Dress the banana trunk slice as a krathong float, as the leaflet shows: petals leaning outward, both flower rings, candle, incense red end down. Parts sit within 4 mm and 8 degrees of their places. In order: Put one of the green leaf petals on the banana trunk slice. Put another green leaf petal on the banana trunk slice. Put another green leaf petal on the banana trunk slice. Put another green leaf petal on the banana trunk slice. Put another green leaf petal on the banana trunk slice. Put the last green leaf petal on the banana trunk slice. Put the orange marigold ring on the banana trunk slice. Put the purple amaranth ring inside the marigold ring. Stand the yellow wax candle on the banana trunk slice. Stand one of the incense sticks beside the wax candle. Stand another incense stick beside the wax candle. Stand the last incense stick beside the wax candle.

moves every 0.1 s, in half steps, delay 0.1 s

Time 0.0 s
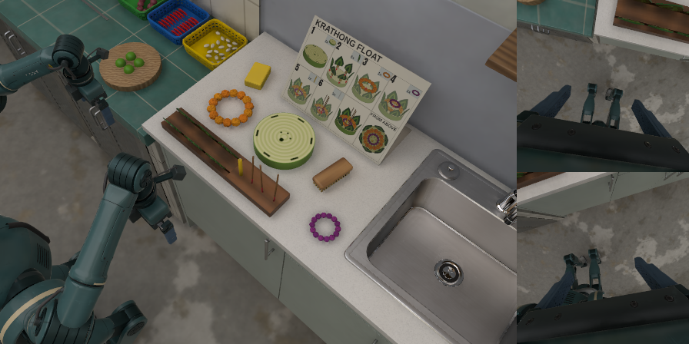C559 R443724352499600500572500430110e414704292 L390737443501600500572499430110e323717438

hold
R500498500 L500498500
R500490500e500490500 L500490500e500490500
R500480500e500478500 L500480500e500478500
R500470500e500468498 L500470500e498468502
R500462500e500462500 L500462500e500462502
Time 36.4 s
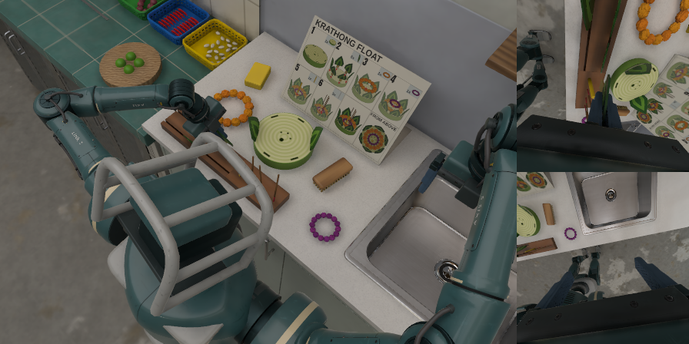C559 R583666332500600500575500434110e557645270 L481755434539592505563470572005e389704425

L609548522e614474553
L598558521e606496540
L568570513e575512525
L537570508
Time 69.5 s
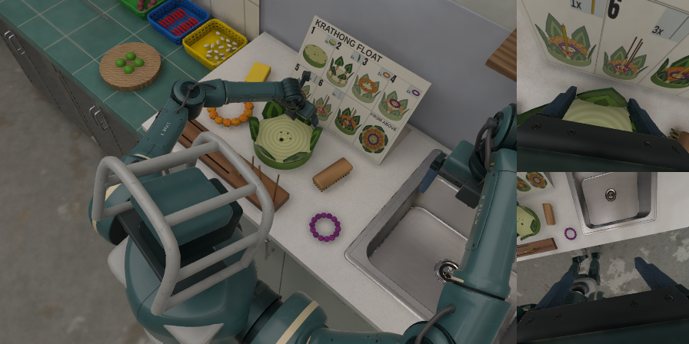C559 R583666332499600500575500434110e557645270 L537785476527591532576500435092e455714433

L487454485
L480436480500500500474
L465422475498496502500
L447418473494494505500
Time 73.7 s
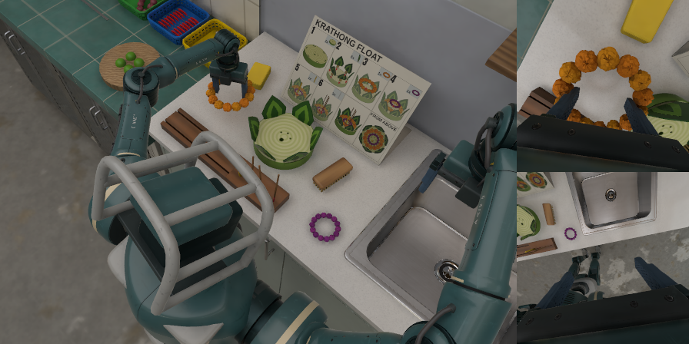C559 R583666332500600500575500434110e557645270 L479770491500600500597500476081e427706437

L578422458500510500500
L595450445500520500500
L600474430500530500500
L597490420500538500500
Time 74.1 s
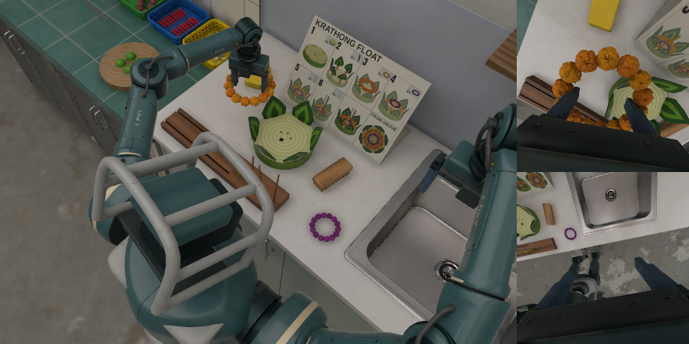C559 R583666332499600500575500434110e557645270 L496758481500600500594500466081e434700437

L590502413500540500500
L584512411498538500500
L569526425498528500500
L551538445500518500500
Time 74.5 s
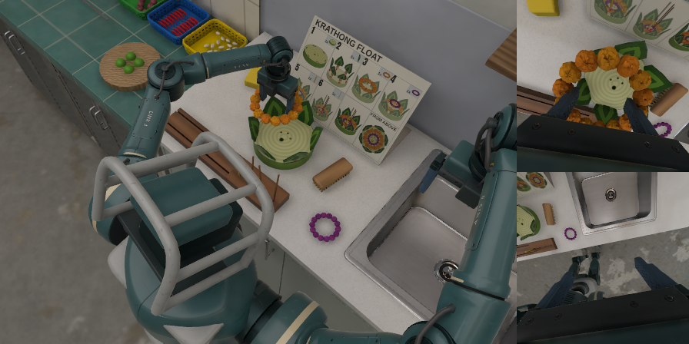C559 R583666332500600500575500434110e557645270 L517760461500600500579500439081e447700435

L527534469
L511524489
L502512498
hold
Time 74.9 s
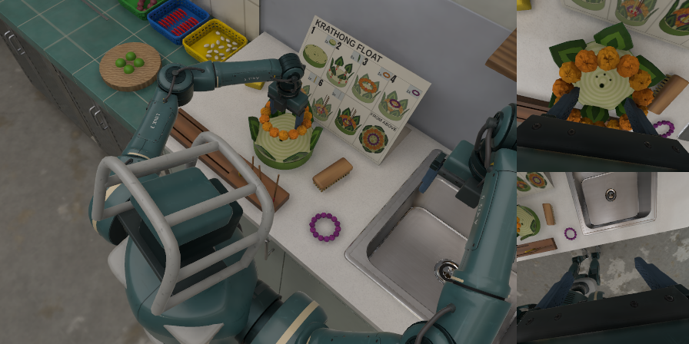C559 R583666332500600500575500434110e557645270 L521766457500600500577500436081e450703434

L500500500500502500500
hold
hold
L498514500
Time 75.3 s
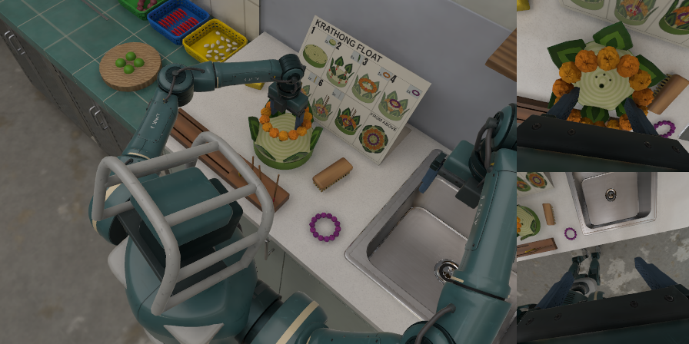C559 R583666332499600500575500434110e557645270 L521766457500600500576500435081e450703434

L498532500e502506500
L498552502
L500562502
L500562500
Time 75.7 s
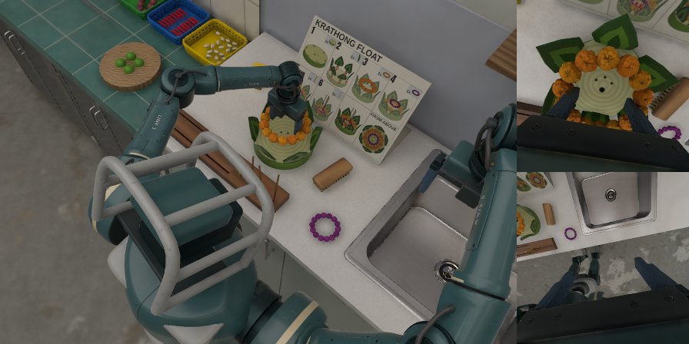C559 R583666332500600500575500434110e557645270 L521776457500600500576500436081e451707434

L500554500
L500540500
L500528500
L500518500
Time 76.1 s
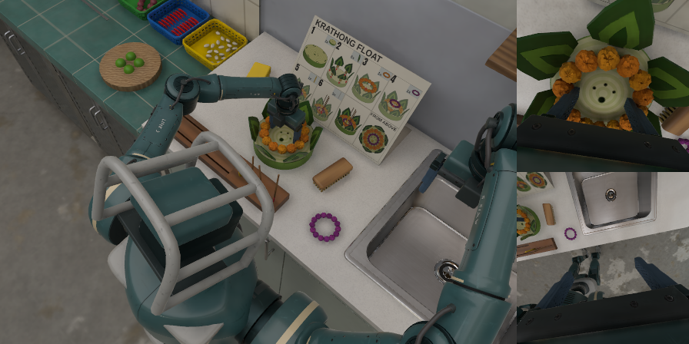C559 R583666332499600500575500434110e557645270 L521786457500600500576500435081e452711434

L500508500
hold
hold
L500500500500500500490
L500500500500500500490
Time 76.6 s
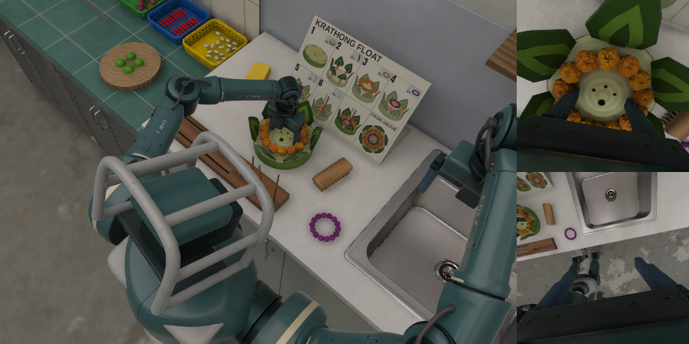C559 R583666332499600500575500434110e557645270 L521787457500600500576500435081e452712434

L500500500500500500490
hold
L500498500
L500486500
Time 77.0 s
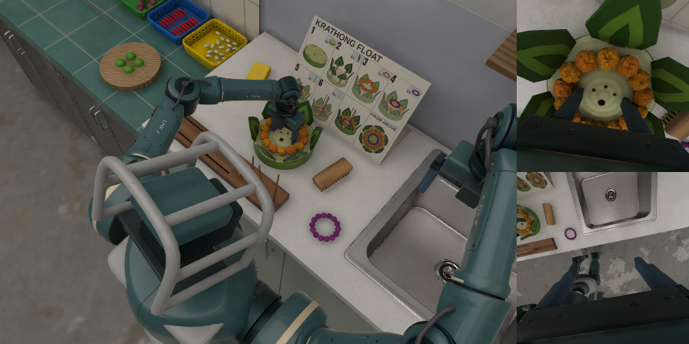C559 R583666332499600500575500434110e557645270 L521787457500600500576500435068e452712434

L500468500
L500444500
L503424494500500500460
L515418470500502500460
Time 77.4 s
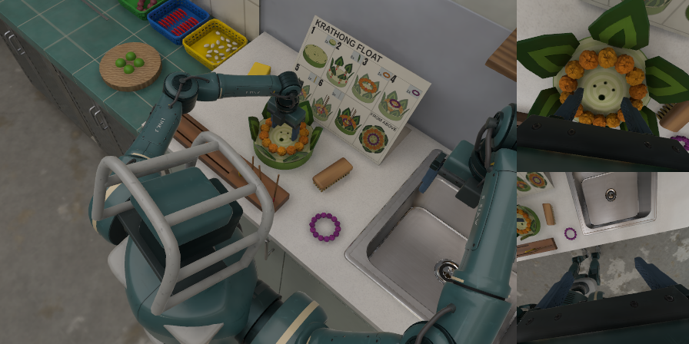C559 R583666332499600500575500434110e557645270 L521778457500600500576500436068e451707434

L531420443500504500460
L544438417500512500500
L551462401498522500500
L554480392498532500460e546478479
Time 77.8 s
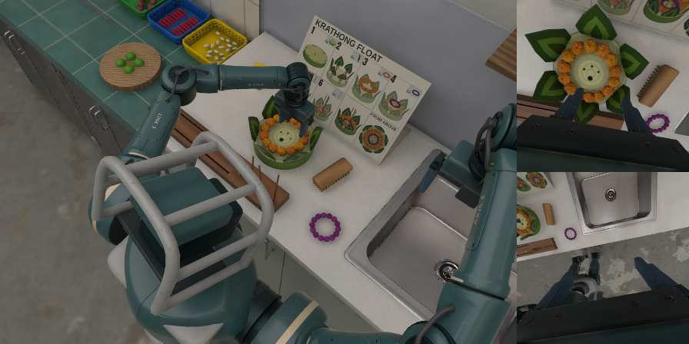C559 R583666332500600500575500434110e557645270 L528763443500600500572500430059e456700432

L554490392500536500467e552486477
L549502389500538500500e554496475
L545514387498540500500
L539526388500538500500
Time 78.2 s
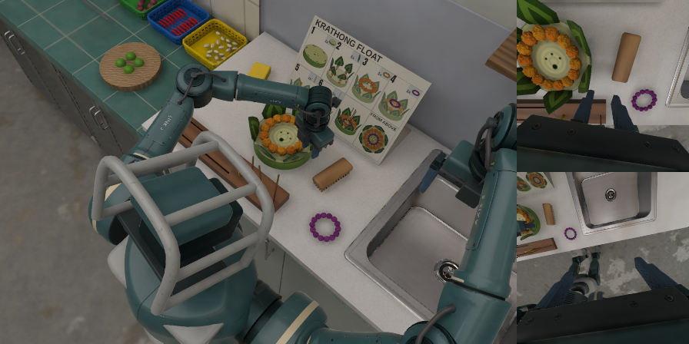C559 R583666332500600500575500434110e557645270 L539761422500600500553500415028e464698428

L534536390500532500500
L526550393500524500500
L520560398498516500500
L518562414498508498500
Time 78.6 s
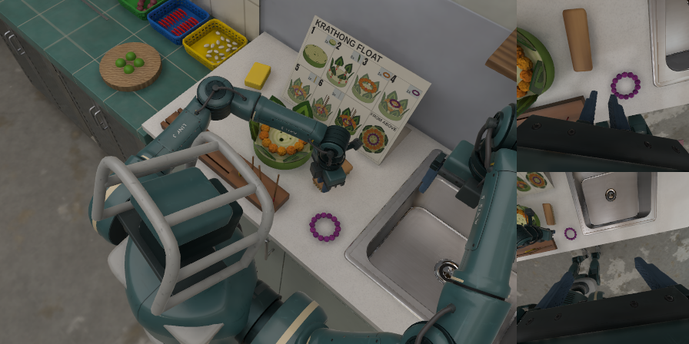C559 R583666332500600500575500434110e557645270 L547771394499600500530501404022e479703419

L513558432
L506542461
L503526486500500500500
L502514498
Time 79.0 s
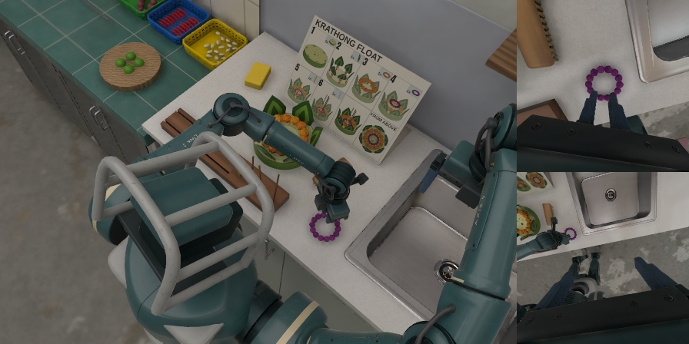C559 R583666332500600500575500434110e557645270 L549782382500600500528500404022e484709415

hold
L500500500
hold
L500502500
L500512500
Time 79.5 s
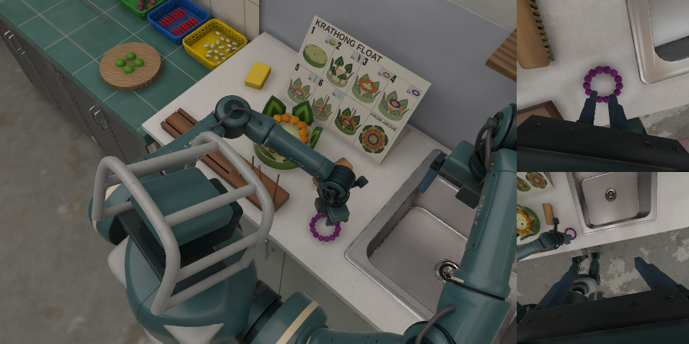C559 R583666332500600500575500434110e557645270 L549783382500600500527500404022e485709415

L500526500
L500538500
L500546500
L500546500
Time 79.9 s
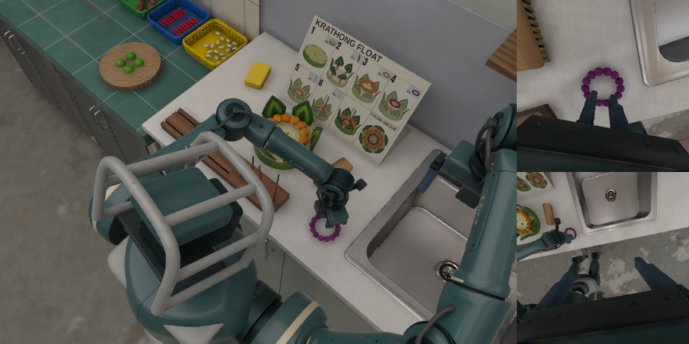C559 R583666332500600500575500434110e557645270 L549789382500600500527500404022e485714414

L500540500
L500530500
L500518500500500500519
L500508500
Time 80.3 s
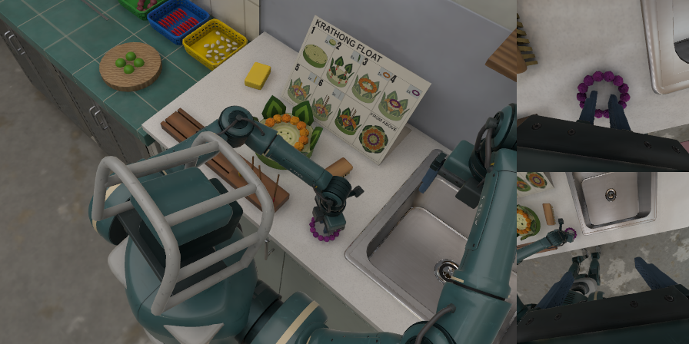C559 R583666332500600500575500434110e557645270 L549797382500600500528500404022e486718413

hold
hold
hold
hold
L500488500
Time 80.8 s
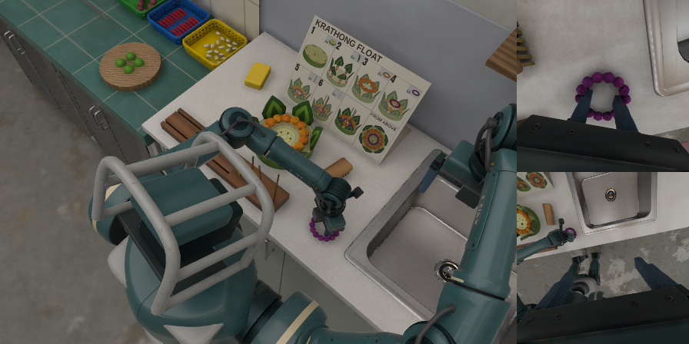C559 R583666332499600500575500434110e557645270 L549798382500600500528500404037e486718413

L500472500
L500452502
L499436506
L490422521
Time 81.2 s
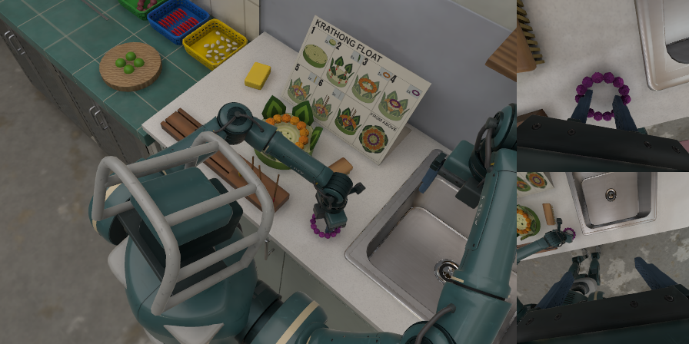C559 R583666332499600500575500434110e557645270 L549790382500600500527500404037e485714414

L482414542
L472416567500494500500e452446539
L464424586500488500500e442450542
L459434598500480500500
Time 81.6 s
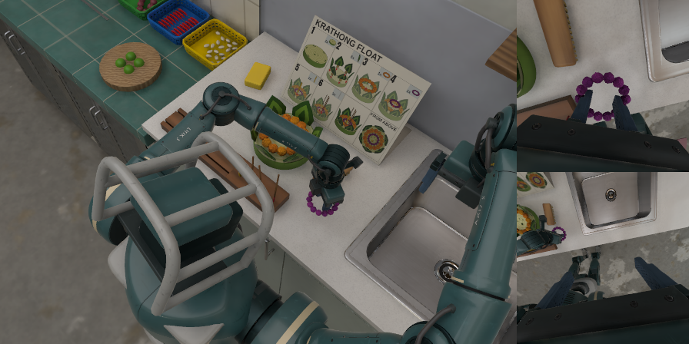C559 R583666332499600500575500434110e557645270 L543770396500600500532500405037e474701423

L458444605500474500500
L458458609500468502500
L459468613500466502500
L459480617500464500500
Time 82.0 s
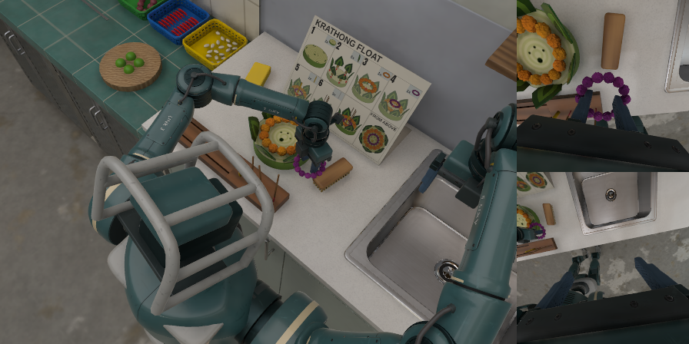C559 R583666332499600500575500434110e557645270 L534760420500600500552500415037e460697430

L458492621500464500500
L458504621500468500500
L461514614500472502500
L467526598500478502500e484512506
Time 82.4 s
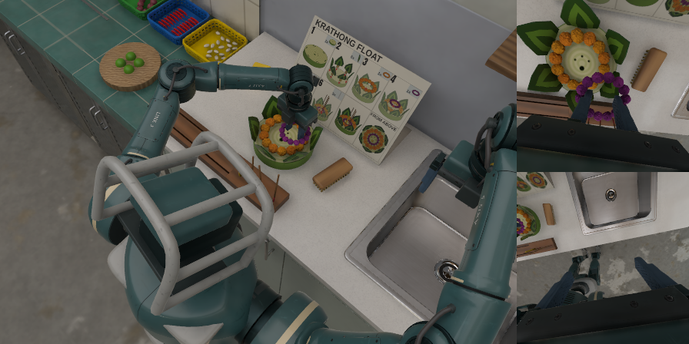C559 R583666332500600500575500434110e557645270 L525760446500600499572499430037e451699434

L475532575502484500500
L486528544502492500500
L494522517
L498512502
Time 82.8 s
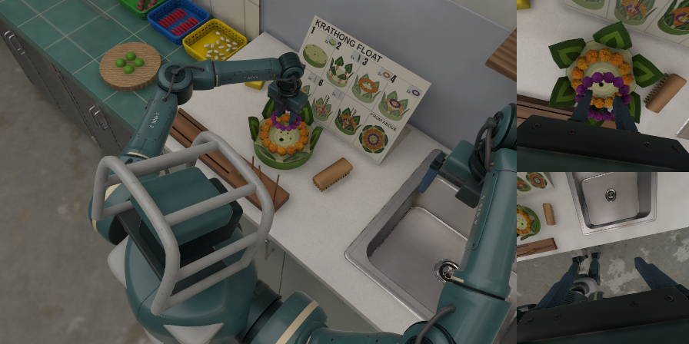C559 R583666332500600500575500434110e557645270 L521766457500600499577500436037e450702434

hold
L500500500
hold
L500502500
L500514500
L500532500
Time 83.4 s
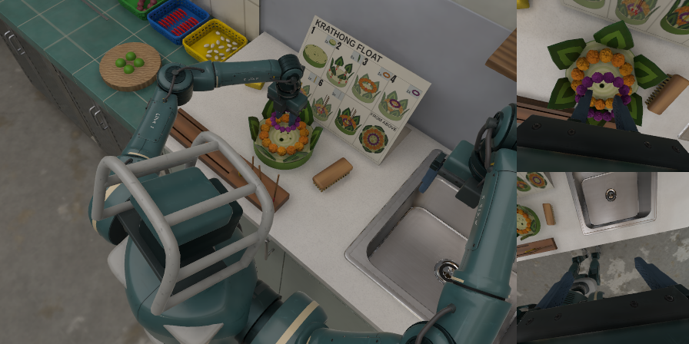C559 R583666332499600500575500434110e557645270 L521767457500600500577500436037e450703434

L502552502
L502564502500498500500
L502564500
L500554498
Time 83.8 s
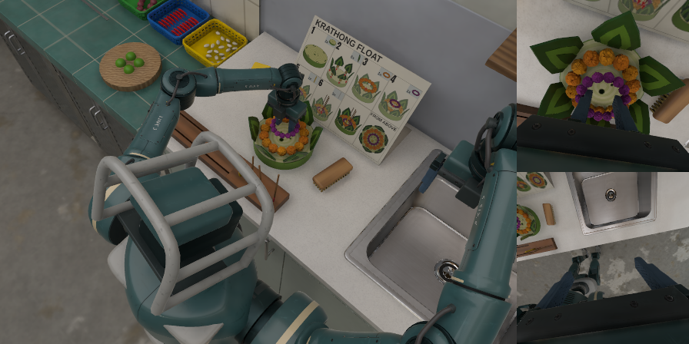C559 R583666332499600500575500434110e557645270 L521779457500600500577500437037e452709434

L500540500
L500528500
L500518500
L500510500
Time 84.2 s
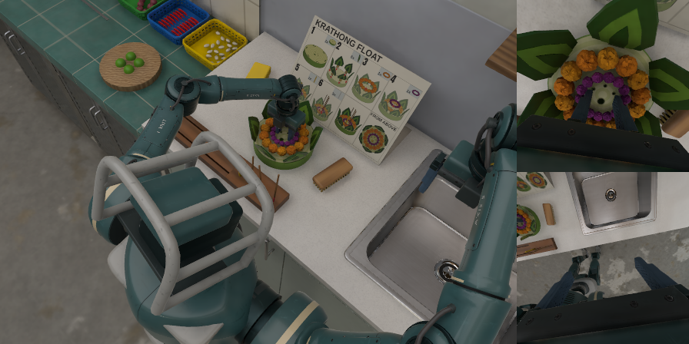C559 R583666332500600500575500434110e557645270 L521787457500600500577500437037e453712434

L500504500
hold
hold
L500500500500500500490
L500500500500500500490
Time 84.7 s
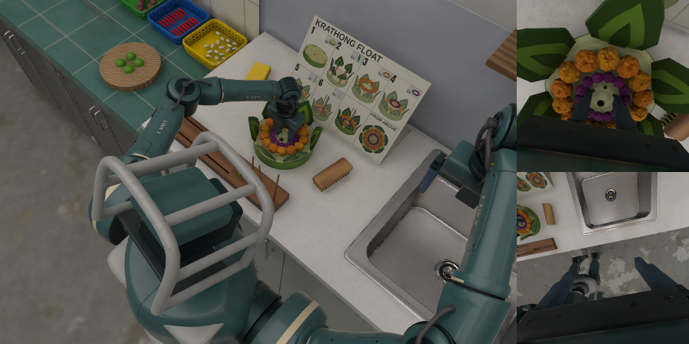C559 R583666332500600500575500434110e557645270 L521788457500600500577500437034e453713434

L500500500500500500490
hold
L500492500
L500476500
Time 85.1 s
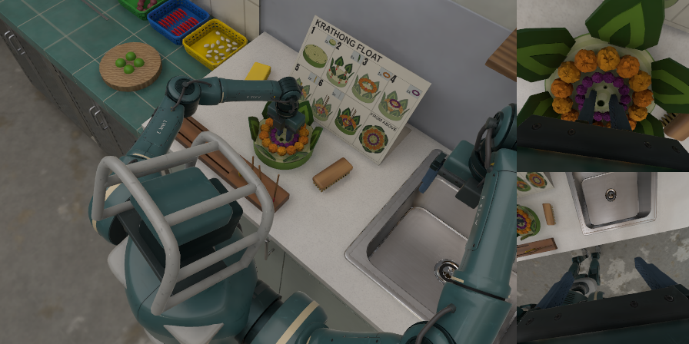C559 R583666332499600500575500434110e557645270 L521787457500600500577500437024e453712434

L498452500
L496430498
L480416484500486500512
L454414460500464500500e433444511
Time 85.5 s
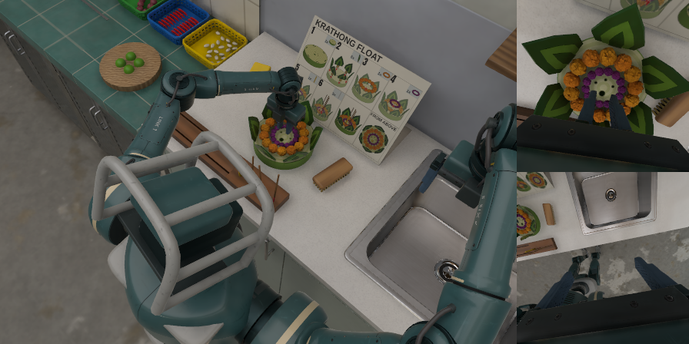C559 R583666332499600500575500434110e557645270 L519773455500600500580500440026e448705435

L430428443500444500500e415448510
L417446428500430500500e404460505
L412466418498422500500e405472499
L413480412498418502500
